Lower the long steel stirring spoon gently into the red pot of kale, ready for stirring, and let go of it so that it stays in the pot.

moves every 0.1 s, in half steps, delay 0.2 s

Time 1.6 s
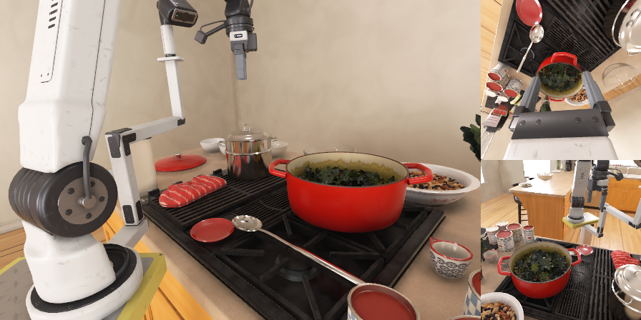C516 R502496419500600500508500600068

hold
R507514487501504502500
R517534463502510506495
R526554443505516509500
R534566430506520511497
R537572424506524511500
R536572423504524512500
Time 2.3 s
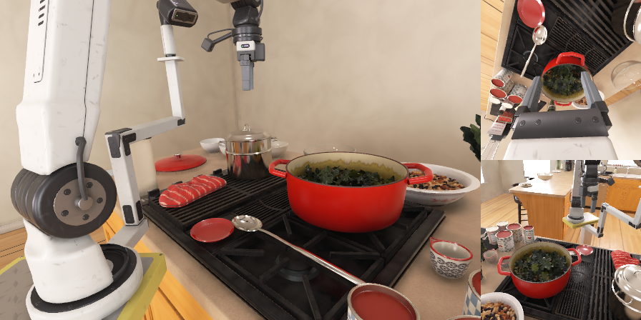C516 R507506408495600503518498598060

R536572423504522512500
R537572424506522511495
R537574424506524511500
R537574424506524511497
R536572423504522512500
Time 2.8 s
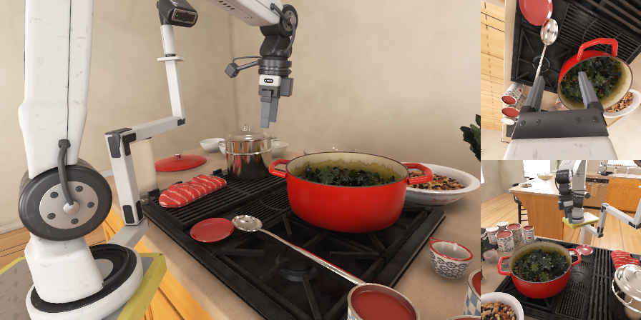C516 R517525388486598511539495592055

R537572422504522512497
R539572423504522512500
R537572424505522509500
R537572424505522509500
R537574424506524511495
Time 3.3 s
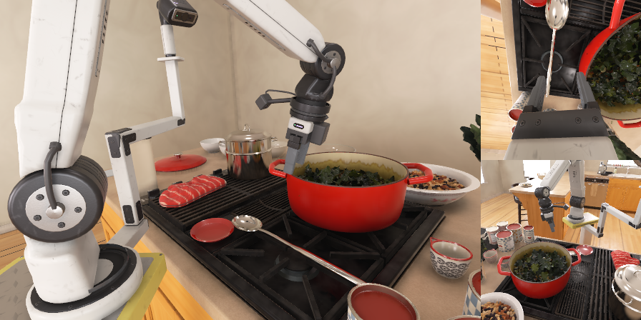C516 R526544368479596519557496582049

R537574424504524512500
R538572426504522512500
R536564433505520509500
R529554444503516508500
R518534462501510504500
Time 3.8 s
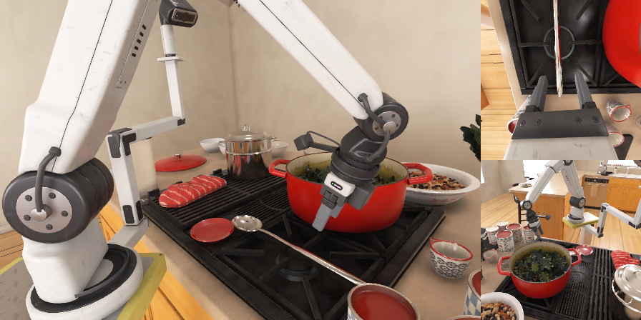C516 R535563349474592529573499568044

R508514484501504502497
R500502497500502500497
R500500500
hold
hold
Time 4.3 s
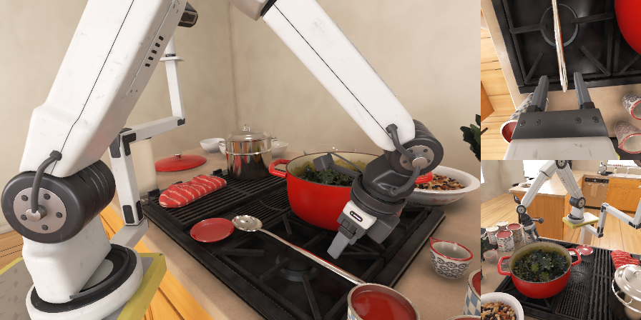C516 R538567344473591531576500565041

hold
R493522508
R487542516
R484554518
R485550517
R488540514
R490528510
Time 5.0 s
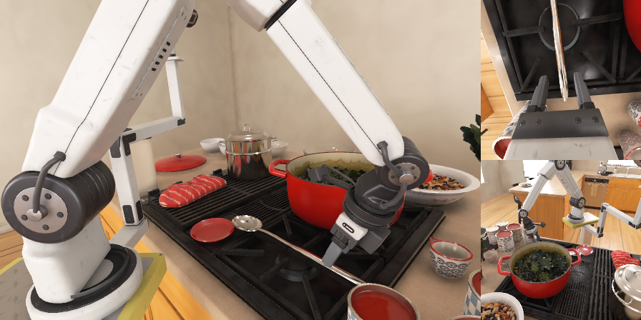C516 R535576347473591531576500565041

R494516505
hold
hold
R500500500500500500460
hold
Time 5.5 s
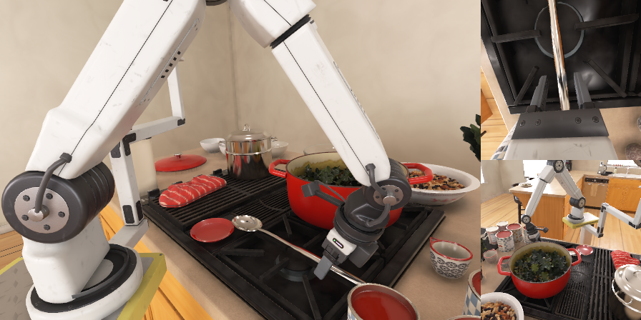C516 R534581348473591531576500565041

hold
hold
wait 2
R503470500
R504438502
R508410504500502500500
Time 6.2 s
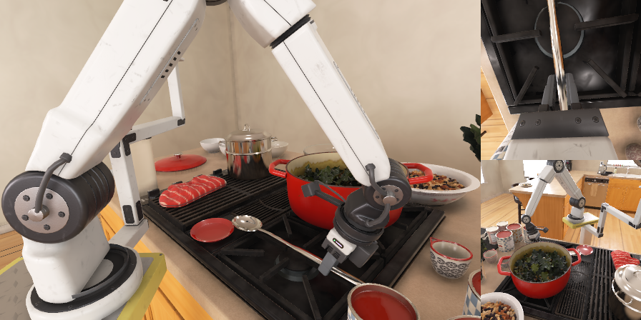C516 R534581348473591531576500565015

R509398505500506500500
R515390506499512498500
R518390506498516497500
R522392508491518495500
R526396510485522491500
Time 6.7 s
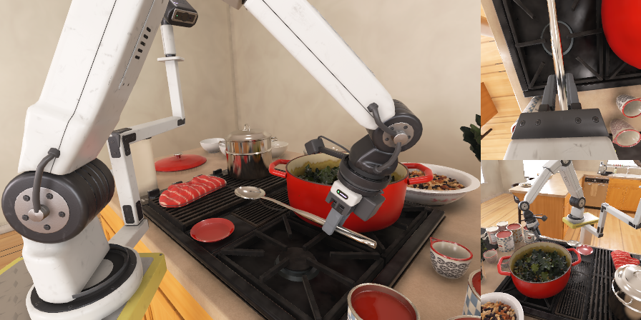C516 R537556350477592532580500560015

R530400509480522488500
R531406506476522486500
R531414506473522486500
R532420508472522487500
R532424508470522488500
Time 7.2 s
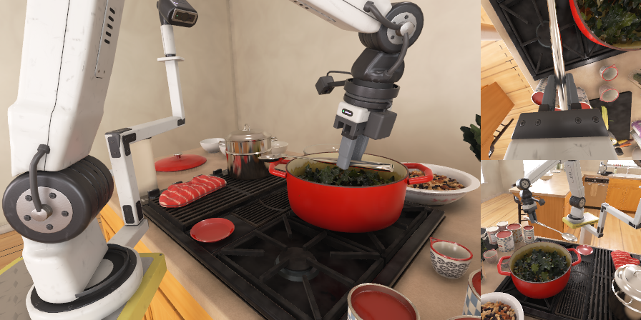C516 R545527352493598516591500542015

R532430508471522490500
R532440508471522490500
R532446508470520491500
R532456508469520494500
R531464506471522495500
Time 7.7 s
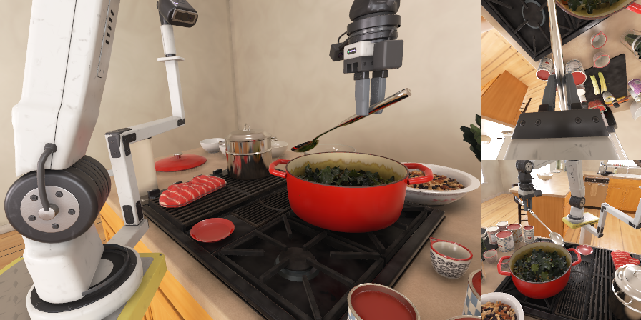C516 R552511353502600492597500525015

R529476508471522495500
R526486507471520495500
R522496505475518497500
R515502503480514498500
R508502501489508499500
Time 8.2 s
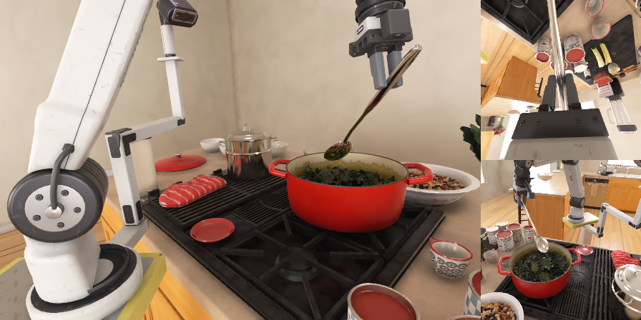C516 R560504355502593462600500504015

R503500500496502501500
R500500500
hold
hold
R500518516
